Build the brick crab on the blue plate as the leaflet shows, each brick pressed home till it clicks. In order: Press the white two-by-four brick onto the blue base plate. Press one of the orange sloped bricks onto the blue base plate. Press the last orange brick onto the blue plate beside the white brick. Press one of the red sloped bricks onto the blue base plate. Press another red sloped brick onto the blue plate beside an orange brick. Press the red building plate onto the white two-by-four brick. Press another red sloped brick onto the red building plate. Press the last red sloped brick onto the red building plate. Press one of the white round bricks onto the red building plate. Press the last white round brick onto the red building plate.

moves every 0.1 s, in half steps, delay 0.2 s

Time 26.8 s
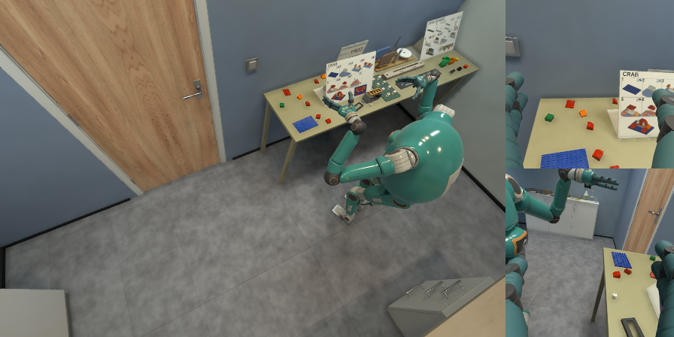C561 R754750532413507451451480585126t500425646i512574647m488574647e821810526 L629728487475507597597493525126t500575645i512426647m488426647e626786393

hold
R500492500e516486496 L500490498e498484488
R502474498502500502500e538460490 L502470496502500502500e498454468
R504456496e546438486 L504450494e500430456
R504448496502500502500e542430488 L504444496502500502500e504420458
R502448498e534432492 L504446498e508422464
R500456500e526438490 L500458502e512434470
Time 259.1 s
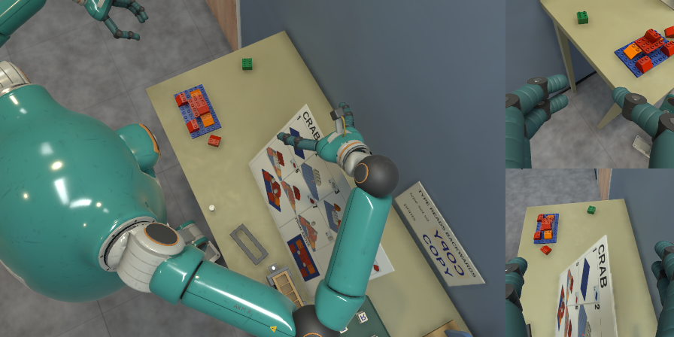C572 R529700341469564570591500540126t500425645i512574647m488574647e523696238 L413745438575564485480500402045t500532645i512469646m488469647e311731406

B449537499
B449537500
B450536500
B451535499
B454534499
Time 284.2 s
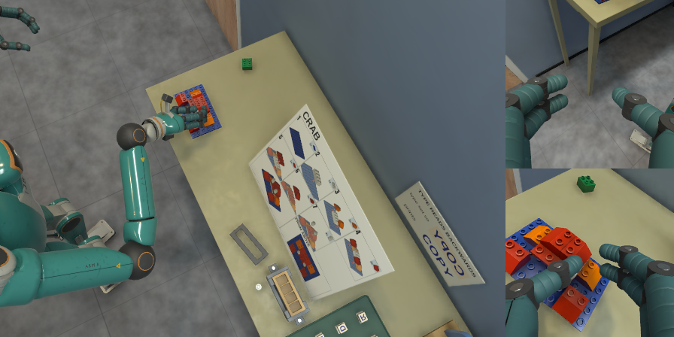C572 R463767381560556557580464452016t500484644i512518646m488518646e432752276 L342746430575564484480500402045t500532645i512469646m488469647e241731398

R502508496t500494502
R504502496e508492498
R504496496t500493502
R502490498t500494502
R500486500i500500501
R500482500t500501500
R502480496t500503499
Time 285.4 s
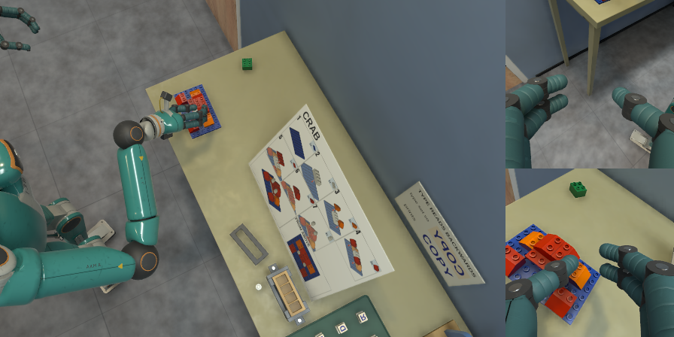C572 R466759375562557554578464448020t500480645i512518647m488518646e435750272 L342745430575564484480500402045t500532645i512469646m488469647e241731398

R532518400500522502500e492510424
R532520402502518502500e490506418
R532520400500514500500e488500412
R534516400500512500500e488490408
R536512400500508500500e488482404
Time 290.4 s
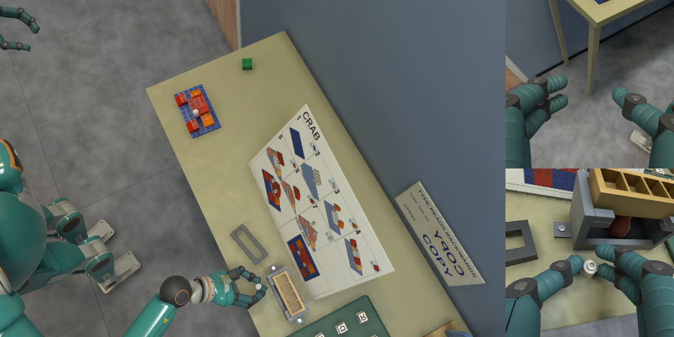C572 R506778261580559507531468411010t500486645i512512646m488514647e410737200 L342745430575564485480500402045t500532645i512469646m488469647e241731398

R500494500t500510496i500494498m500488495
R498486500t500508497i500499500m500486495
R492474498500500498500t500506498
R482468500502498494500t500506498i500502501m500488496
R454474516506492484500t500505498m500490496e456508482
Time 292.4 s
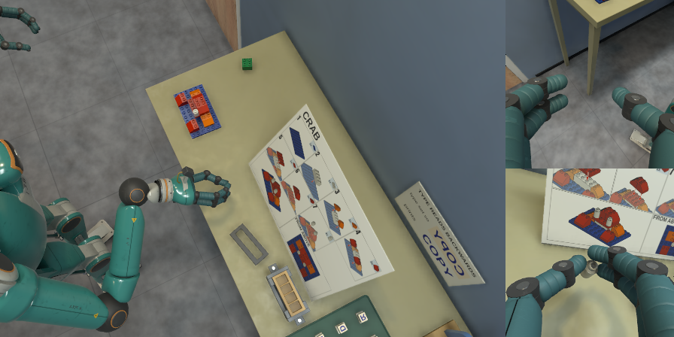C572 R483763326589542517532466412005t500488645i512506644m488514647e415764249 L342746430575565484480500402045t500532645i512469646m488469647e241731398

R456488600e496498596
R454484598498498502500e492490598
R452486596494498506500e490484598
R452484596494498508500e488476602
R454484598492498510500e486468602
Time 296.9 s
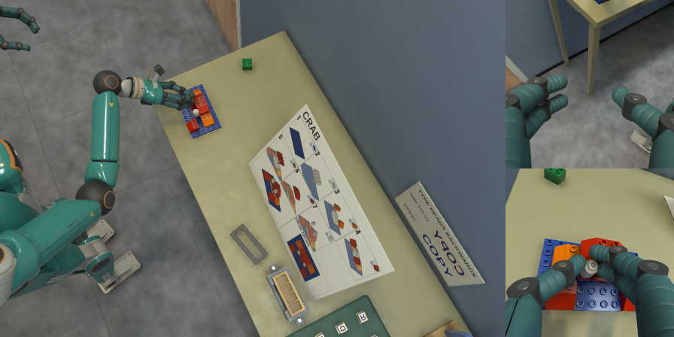C572 R455771395580558515541466415006t500488645i512508645m488514647e403751313 L342745430575564485480500402045t500532645i512469646m488469647e241731398

Rt500502499
Rm500495498
Rt500501500m500496499
Rm500499500
R502504498t500499500m500501500
R502502498t500498500i500502500m500502500
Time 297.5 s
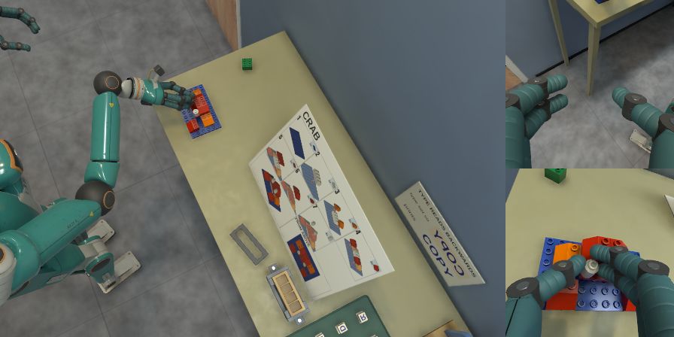C572 R455772395580558516541466415007t500487645i512508645m488514647e403751313 L342746430575564484480500402045t500532645i512469646m488469647e241731398

R502500498t500496500i500504500m500503500
Rt500495500i500505500m500504500
R500498500
R500498500t500498500
R500496500i500502500m500501500
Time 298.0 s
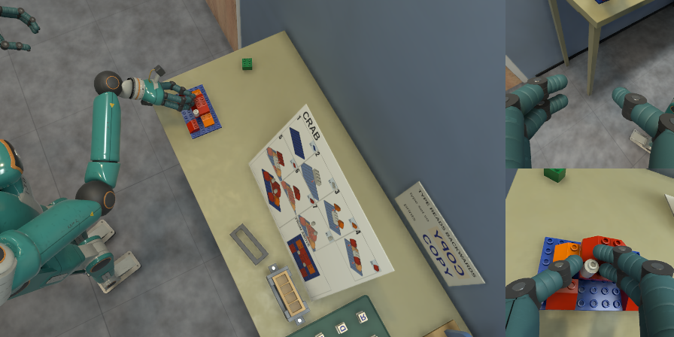C572 R455772395580559515541466415016t500483645i512513645m488518647e403751313 L342745430575564484480500402045t500532645i512469646m488469647e241731398

R500486500m500499500
R500476500i500502501e510494502
R500472500t500499500i500502501
R500472502i500503501
R498480510
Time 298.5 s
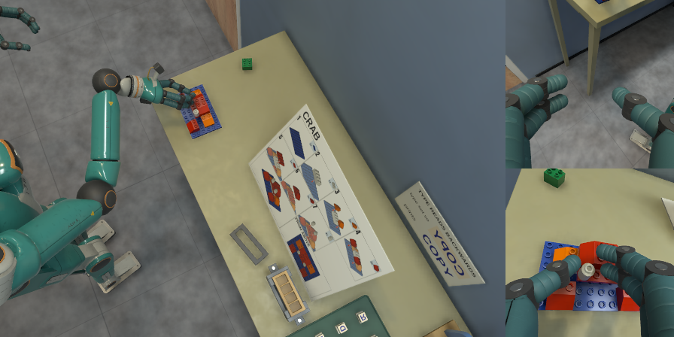C572 R456767395580559515541466415018t500482645i512515646m488518647e405750314 L342746430575564484480500402045t500532645i512469646m488469647e241731398

R494490518
R492498520
R494504520
R496514512
R498516504
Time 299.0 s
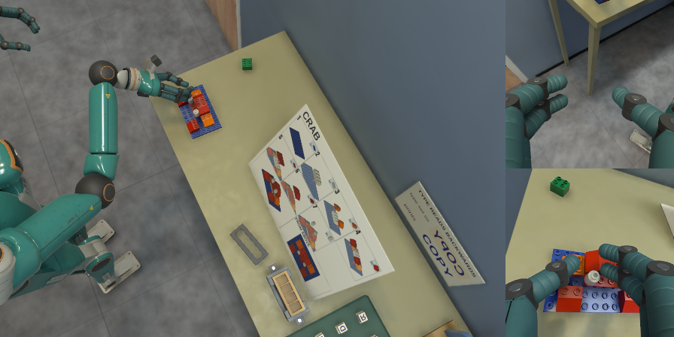C572 R454765399580559515541466415019t500481645i512517646m488518647e404746318 L342745430575564485480500402045t500532645i512469646m488469647e241731398

R500514500
R500508500
R500510500
R500512500
R500508500
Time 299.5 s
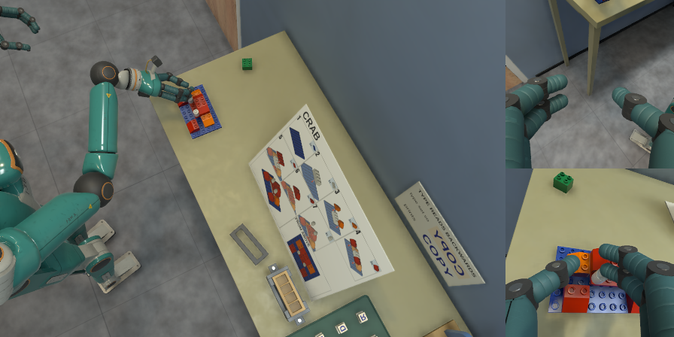C572 R454768400580559515541466415019t500481645i512517646m488518647e403747318 L342745430575564485480500402045t500532645i512469646m488469647e241731398

hold
R500504500
Rm500499499
hold
R500506500m500498499
hold
R500506498
Rm500497500
hold
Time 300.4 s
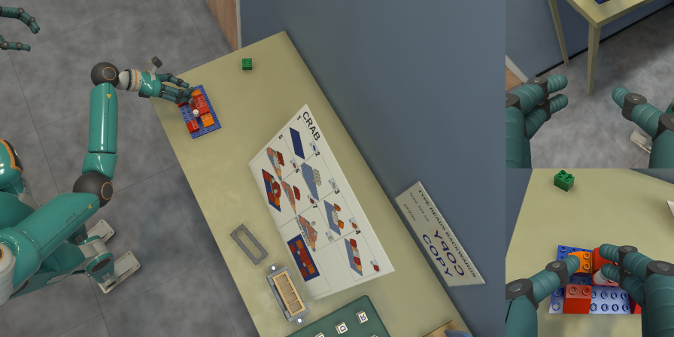C572 R454769400580558515541466415020t500481645i512517646m488519647e403747318 L342746430575564484480500402045t500532645i512469646m488469647e241731398

hold
R500500498m500497500
R500492498
R500486498
R502482500m500498499
R502482500m500501500
R500478500t500495500i500505500m500506500
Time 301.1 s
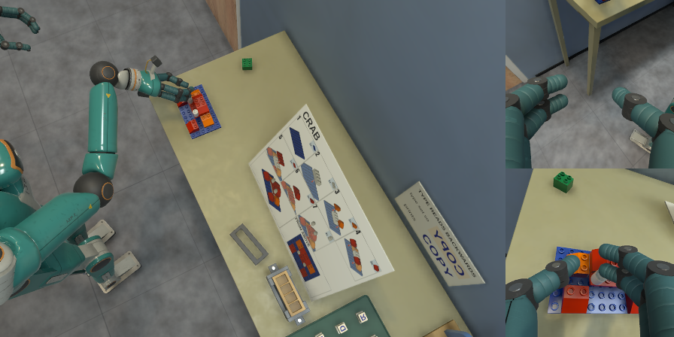C572 R454766399580559515541466415018t500481645i512517646m488516646e403747318 L342745430575564484480500402045t500532645i512469646m488469647e241731398

R494460498t500487500i500513500m500514500
R486440496t500479500i500521500m500521500e508486508
R476426496t500479500i500522500m500522500e506482512
R470422494t500486500i500515500m500515500e502482516
R468434494
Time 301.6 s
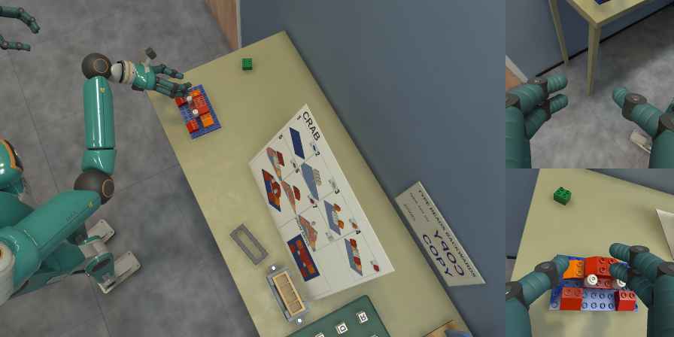C572 R451753399580559516541466415055t500463645i512535646m488535647e404744320 L342745430575564485480500402045t500532645i512469646m488469647e241731398

R476454494
R486474496
hold
hold
hold
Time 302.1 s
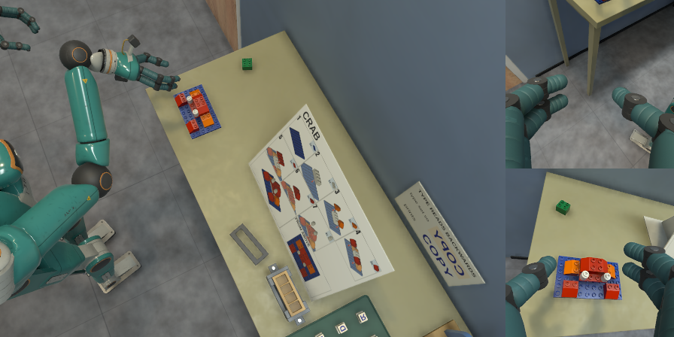C572 R446743398579559516541466415069t500456645i512542646m488542647e403741322 L342745430575564484480500402045t500532645i512469646m488469647e241731398

hold
hold
hold
hold
hold
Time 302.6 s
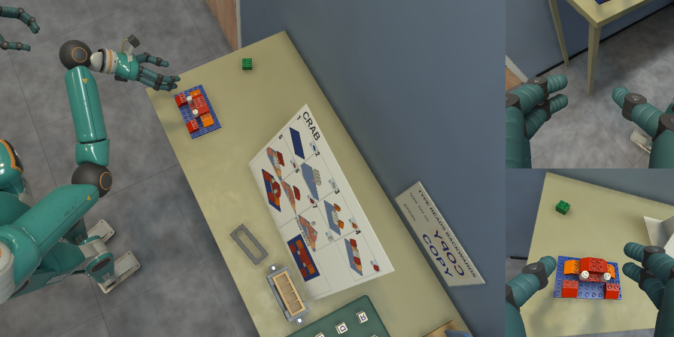C572 R446743398580559515541466415069t500456645i512542646m488542647e403741323 L342745430575564485480500402045t500532645i512469646m488469647e241731398

hold
hold
hold
hold
hold
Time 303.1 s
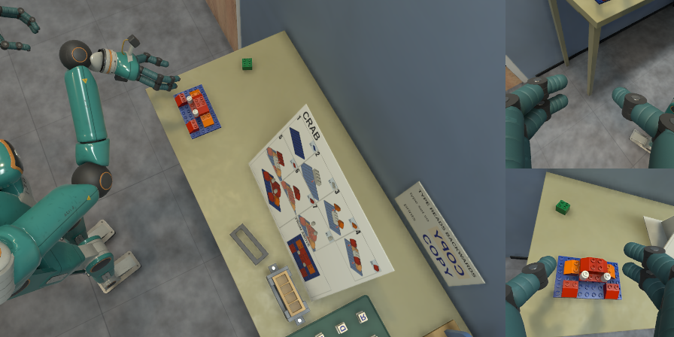C572 R446743398580559515541466415069t500456645i512542646m488542647e403741323 L342745430575564485480500402045t500532645i512469646m488469647e241731398

done
